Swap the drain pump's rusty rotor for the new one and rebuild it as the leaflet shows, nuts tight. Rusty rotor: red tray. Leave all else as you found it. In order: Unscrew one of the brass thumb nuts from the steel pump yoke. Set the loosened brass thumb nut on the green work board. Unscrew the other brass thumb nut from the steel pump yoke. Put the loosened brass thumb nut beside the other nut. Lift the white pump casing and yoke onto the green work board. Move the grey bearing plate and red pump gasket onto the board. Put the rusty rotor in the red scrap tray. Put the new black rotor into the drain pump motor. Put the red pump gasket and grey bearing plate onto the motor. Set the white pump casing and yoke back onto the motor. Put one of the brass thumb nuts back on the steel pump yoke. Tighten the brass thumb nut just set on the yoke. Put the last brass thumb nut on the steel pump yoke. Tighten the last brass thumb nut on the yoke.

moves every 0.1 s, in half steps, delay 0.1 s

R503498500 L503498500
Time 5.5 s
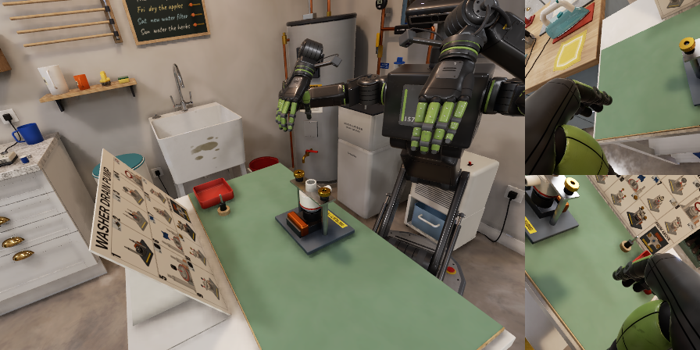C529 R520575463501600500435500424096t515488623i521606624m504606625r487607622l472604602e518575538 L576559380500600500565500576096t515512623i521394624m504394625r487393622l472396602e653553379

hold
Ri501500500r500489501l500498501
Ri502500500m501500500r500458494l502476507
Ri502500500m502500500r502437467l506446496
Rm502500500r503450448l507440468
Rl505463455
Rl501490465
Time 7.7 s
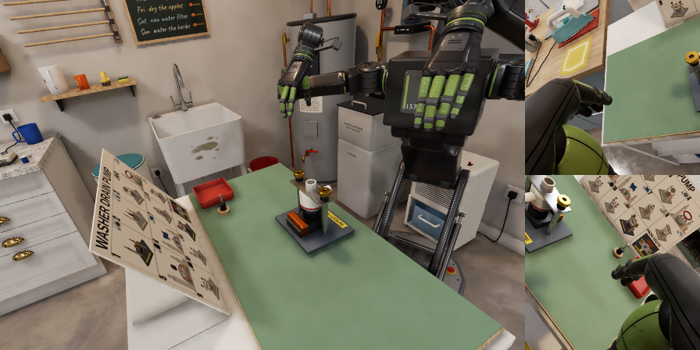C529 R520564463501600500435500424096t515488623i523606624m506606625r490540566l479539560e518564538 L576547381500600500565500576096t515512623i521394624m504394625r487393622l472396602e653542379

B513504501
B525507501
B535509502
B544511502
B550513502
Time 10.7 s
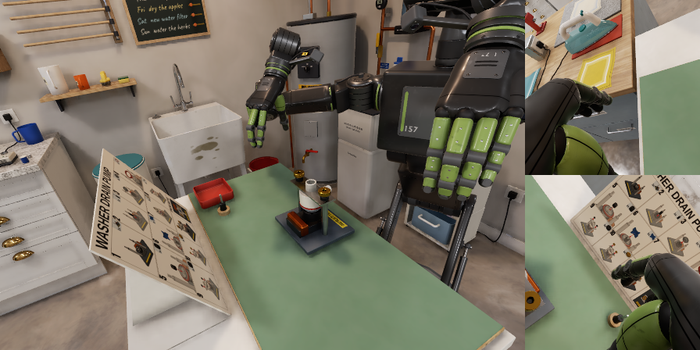C529 R498564413501600500437500423096t515488623i523606624m506606625r490540566l479539560e494564488 L555547331500600500563500577096t515512623i521394624m504394625r487393622l472396602e632542331

hold
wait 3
R505498498
R509500496499500497500
R516502491495500493500
R525504484493498487500e500500504
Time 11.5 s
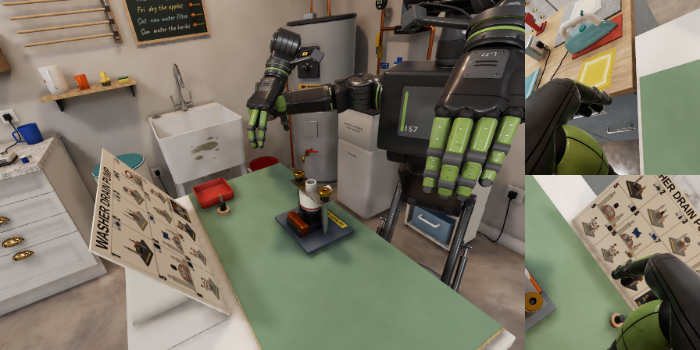C529 R499564412502600499437501423096t515488623i523606624m506606625r490540566l479539560e494564487 L555547331500600500563500577096t515512623i521394624m504394625r487393622l472396602e632542331

R534506480492498482500e501494503
R543508475488500475500e501500503
R554510472487500470500e502498505
R564510469486500463500e502498505
R574506467486502454500e501500503
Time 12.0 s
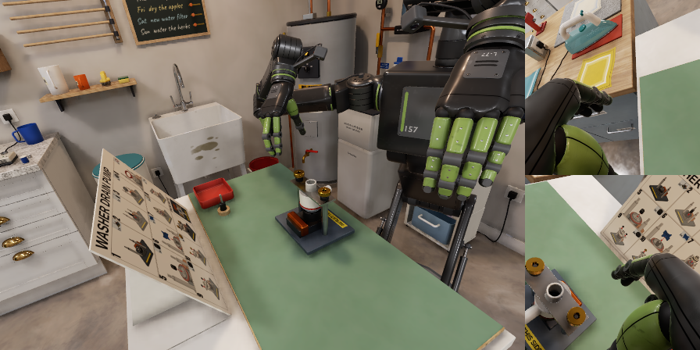C529 R510567405524596490438507422096t515488623i523606624m506606625r490540566l479539560e495564488 L555547331500600500563500577096t515512623i521394624m504394625r487393622l472396602e632542331

R582504469488506446500e501500507
R590500471490508438500e502498505
R593492475494510431500e502498505
R596484477500514420500e501500507
R595476480504520412500e502498513
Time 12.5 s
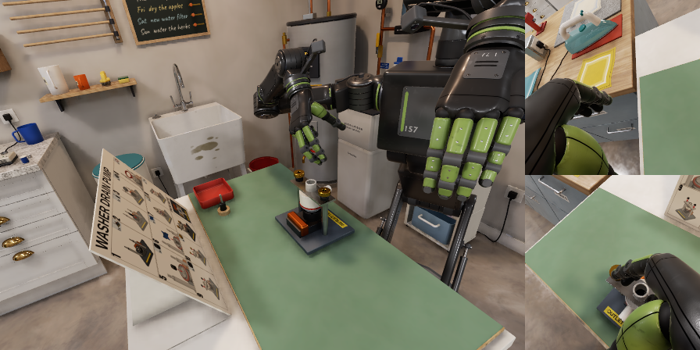C529 R538565397575562478446539426096t515488623i523606624m506606625r490540566l479539560e495563490 L555547331500600500563500577096t515512623i521394624m504394625r487393622l472396602e632542331

R589466482513524405500e502500510
R577456483521526398500e502498510
R561450479527530390500e502502508
R541446474537534384500e502502508
R520448472545534379500e503500511
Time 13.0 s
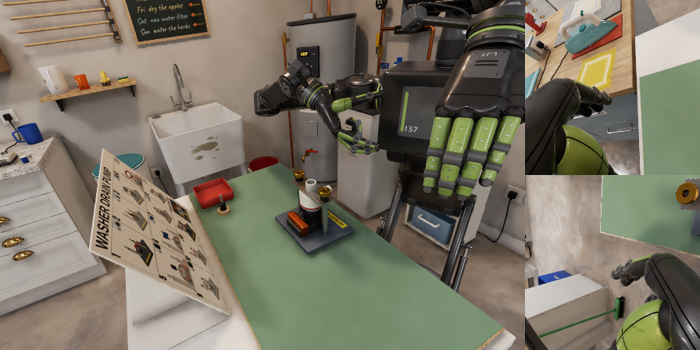C529 R555552391592491462486583447096t515488623i523606624m506606625r490540566l479539560e495563492 L555548331500600500563500577096t515512623i521394624m504394625r487393622l472396602e632542331

R496450466551536375500e503498511
R473452458554536370500e502494510
R449452452551536371500e500490504
R430450449547536378500
R419450452540536388500
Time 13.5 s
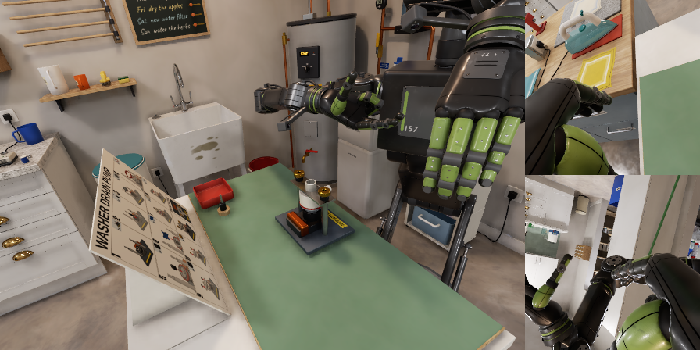C529 R545538379524444421572565476096t515488623i523606624m506606625r490540566l479539560e496561494 L555548331500600500563500577096t515512623i521394624m504394625r487393622l472396602e632542331

R414456458534534391500
R412466464531534396500
R413482472530534398500e499476486
R420500480531534401500e498478490
R430518487533534404500
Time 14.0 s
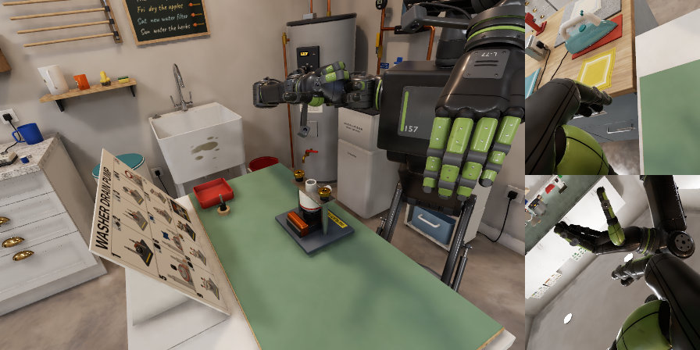C529 R519532368455484412589488457096t515488623i523606624m506606625r490540566l479539560e495556492 L555547331500600500563500577096t515512623i521394624m504394625r487393622l472396602e632542331

R441530496533534409500
R454538505530534414500
R466546513532534419500e501476489
R479548523532534424500e503468495
R488546530532534428500e504470493
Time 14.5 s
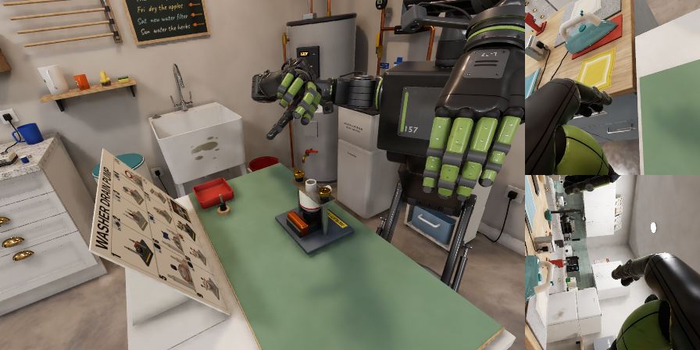C529 R504546370445552435541449424096t515488623i523606624m506606625r490540566l479539560e495550489 L555547331500600500563500577096t515512623i521394624m504394625r487393622l472396602e632542331

R497546535532534436500e504472493
R507544538531532442500e504476493
R513536539529530450500e503478495
R517532541529528454500e503480495
R518526542528526461500e503482495
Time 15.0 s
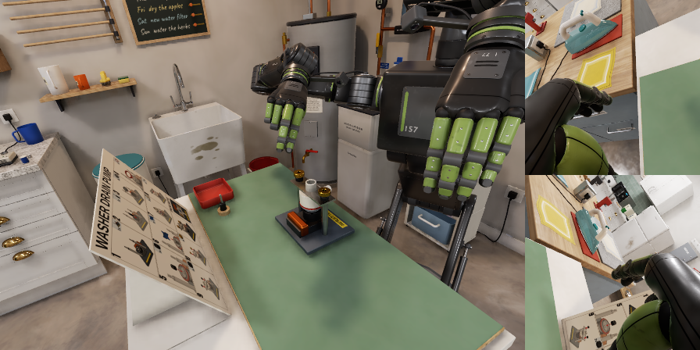C529 R505559381471591469489465407096t515488623i523606624m506606625r490540566l479539560e496543489 L555547331500600500563500577096t515512623i521394624m504394625r487393622l472396602e632542331

R521522541525524466500e504484493
R521516536521520473500e504484497
R520512534521518477500
R516508529519514481500
R515504524514510487500
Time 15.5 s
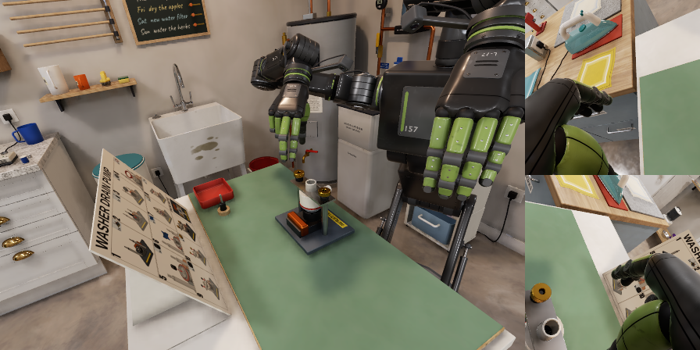C529 R511565392494600494464492407096t515488623i523606624m506606625r490540566l479539560e497539489 L555547331500600500563500577096t515512623i521394624m504394625r487393622l472396602e632542331

R512502516509508491500
R509500509506506494500
R504498505
hold
hold
hold
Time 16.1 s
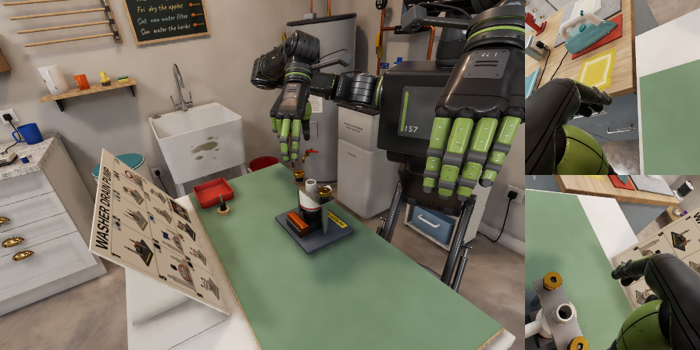C529 R513566396500600500458500409096t515488623i523606624m506606625r490540566l479539560e497538488 L555547331500600500563500577096t515512623i521394624m504394625r487393622l472396602e632542331

hold
R504498500
R506496501
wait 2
R504502502500520500500t500502501i500497501m500498500
R503508504501544498500t500512501i500485501m500488500e503478481
R502512508503572499500t500511501m500488500e506464463
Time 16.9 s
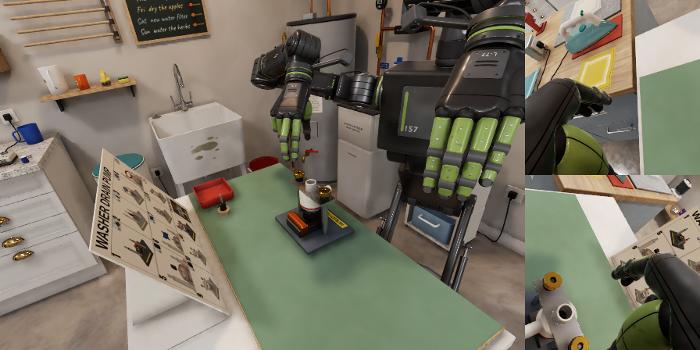C529 R513566396500600500453500411096t515488623i523605624m506606625r490540566l479539560e497538488 L555547331500600500563500577096t515512623i521394624m504394625r487393622l472396602e632542331

R502516510503596499500t500513500i501489500m500488500e507458440
R502520510501610498500t500512500i501490500m500488500e511456420
R502520510501614498500t500513500i500489500m500488500e526436418
R501520512503614499500t500514500i500489500m500488500e548408424
R500520513503614499500t500501500i500499500m500496500e570392429
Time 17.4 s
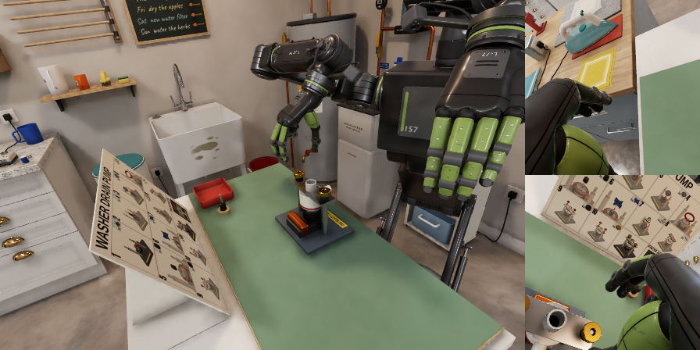C529 R513571398501600500402501478060t515509624i524583626m506585625r490540566l479539560e501526472 L555547331500600500563500577096t515512623i521394624m504394625r487393622l472396602e632542331

R499518515503618499500t501513499i499494499m500494499r500500499l500500499e564420428 L504498502
R500518513502616501500t500502500i500496500m500495500r500501500l501500500e549458429
R500526509500610500500t500503500r500501500e533484434
R499530506500598500500t500511498i500494499m500494499r500500499l500500499e515502447
R499528506501574498500t502530492i499485497m500486496r500500497l500500498e502514462
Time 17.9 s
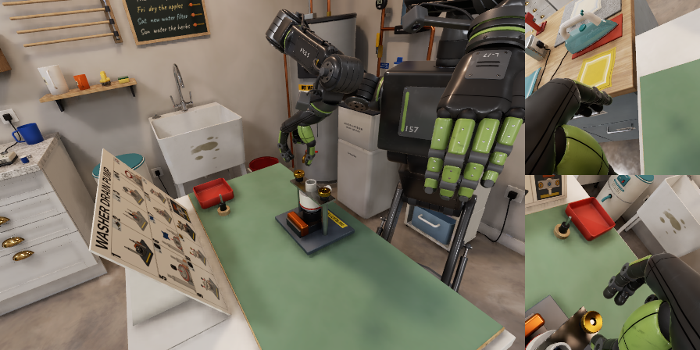C529 R512577402500600500433500574042t516518624i524575626m506576625r490541566l479539559e515508454 L556548331500600500563500577096t515512623i521394624m504394625r487393622l472396602e632542331

R500522504501550498500t499498500i500501500m500501500r500499500l500500501
R501512503500526500500t499488502m500505501r500500501l500500501
Rm500507502
hold
hold
